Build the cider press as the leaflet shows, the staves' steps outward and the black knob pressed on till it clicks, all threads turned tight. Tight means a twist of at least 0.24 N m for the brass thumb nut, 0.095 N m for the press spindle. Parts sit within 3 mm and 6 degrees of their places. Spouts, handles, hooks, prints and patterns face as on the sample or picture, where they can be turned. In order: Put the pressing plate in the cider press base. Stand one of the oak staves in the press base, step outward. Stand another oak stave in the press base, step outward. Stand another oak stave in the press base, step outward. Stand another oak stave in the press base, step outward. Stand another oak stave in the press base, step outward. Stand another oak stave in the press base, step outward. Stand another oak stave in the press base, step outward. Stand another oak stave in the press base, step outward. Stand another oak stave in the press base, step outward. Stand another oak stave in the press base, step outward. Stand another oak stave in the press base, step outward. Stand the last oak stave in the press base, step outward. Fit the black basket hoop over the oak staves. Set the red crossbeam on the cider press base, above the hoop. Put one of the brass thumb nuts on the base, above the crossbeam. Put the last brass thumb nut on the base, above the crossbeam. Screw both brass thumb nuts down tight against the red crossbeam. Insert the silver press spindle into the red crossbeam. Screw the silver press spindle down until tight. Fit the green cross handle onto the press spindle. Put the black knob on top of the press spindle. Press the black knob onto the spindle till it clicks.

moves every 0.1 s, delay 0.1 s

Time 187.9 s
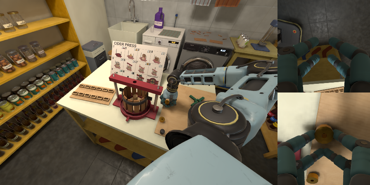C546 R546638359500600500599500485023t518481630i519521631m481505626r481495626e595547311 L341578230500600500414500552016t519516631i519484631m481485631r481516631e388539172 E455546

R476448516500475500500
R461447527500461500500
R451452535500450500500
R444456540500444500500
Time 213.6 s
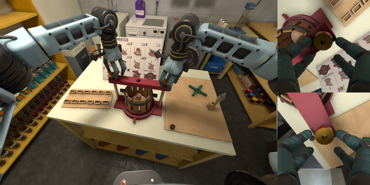C549 R533582336500600502553498585040t519472631i519528631m481528631r481472631e596540294 L470582355500600500426501567040t519528631i519472631m481472631r481528631e422533295 E496550

R502499510500424500500 L488499502500424500500
R499499511500424501500e493502505 L488499499501424500500
R497500510500428501500t500505500i500494500m500494500r500506500e491499506 L487500497500427500500t500494500i500506500m500506500r500494500
R497500507500446500500t500512500i500488500m500488500r500512500e494500504 L490499497500445500500t500488500i500512500m500512500r500488500
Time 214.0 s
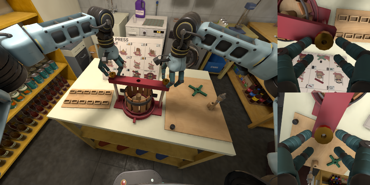C549 R534582340498600501469499595040t519472631i519528631m481528631r481472631e596542294 L466582356500600500401500487040t519528631i519472631m481472631r481528631e421531294 E496550

R498499502500471500500m500488500 L495499497500471500500t500488500i500512500m500512500r500488500
R500499496500510500500t500506500i500495500m500495500r500505500 L502499499500510500500t500497500i500503500m500503500r500497500
R502499492500543500500t500506497i500488495m500490495r500510496 L507500501500544500500t500489495i500518493m500514494r500486494
R502500489500566499500t500518491i500470485m500475486r500525487 L511500501500566500500t500478489i500535482m500528484r500471484
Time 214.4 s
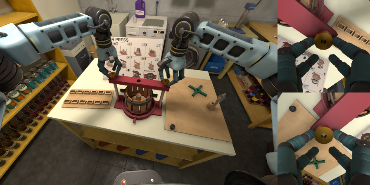C549 R534583341498600500446499584027t519479632i519522632m481517631r481482631e595542295 L465582355500600500408500462028t519521632i519477632m481482631r481518631e420530293 E496550

R500500487500574499500t500528484i500458472m500463474r500537475 L512500499500575500500t500470483i500543471m500537474r500463474
R498499486500577499500i500459473m500471479r500529479 L511499496500577500500i500542473m500526481r500473481
R495499487500577500500t500530485i500457472m500474482r500526482e500494499 L510499493500577500500t499469483i500544471m500526482r500474481
R492498488500577500500 L509499491500577500500t499469484r500474482
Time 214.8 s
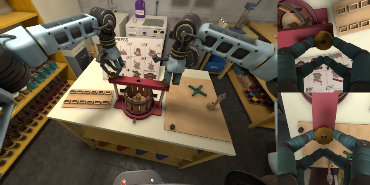C549 R534583337500600502525498597023t519481629i519520631m481504624r481495625e596541294 L469583355500600500409500542024t519519630i519479631m481495625r481505625e422532294 E496550

R490498490500577500500r500526482 L507499489500577500500
R488499492500578499500 L505499488500577499500
R487499494500578499500 L502499487500577499500
R486499497500578500500 L499499486500578499500
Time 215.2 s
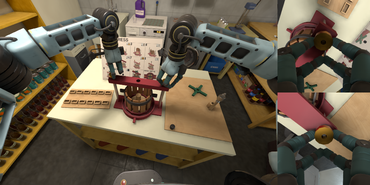C549 R531583334501600502590498543023t519481630i519520631m481504625r481494626e596539294 L471582352500600500474500597024t518519630i519479631m481495625r481505626e421533295 E496550

R486499500500577500500e487493507 L496499486501578500500e489502497
R486499503500577500500 L493499488501578500500e489501497
R487499505500577500500 L491499489501577500500
R489499508501577500500 L489499491500577500500
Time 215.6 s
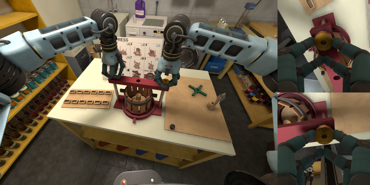C549 R527583335502600500591498458023t519481629i519521631m481504625r481494626e592538296 L471583348500600500558500581024t518519630i519479631m481495625r481505626e417534294 E496550

R491499510501577499500 L487499494500577500500
R493499511501577499500 L486499496500577500500
R496499512500577499500 L486499499500578500500
R499499513501577500500 L486499502500578500500
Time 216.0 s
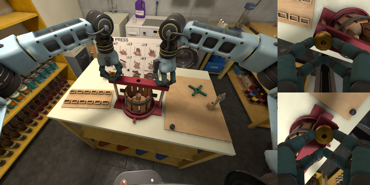C549 R525583338502600498525498403023t519481629i519521631m481504625r481494626e589536298 L467583346500600500600500508024t518519630i519479631m481495625r481505626e413536293 E496550

R501499512501577500500e497494500 L487499505500577499500
R504499511501578500500 L488499507500577499500
R506498510500578500500t500528487i500456471 L490499509500577499500
R509499508500578499500 L493499511500577500500
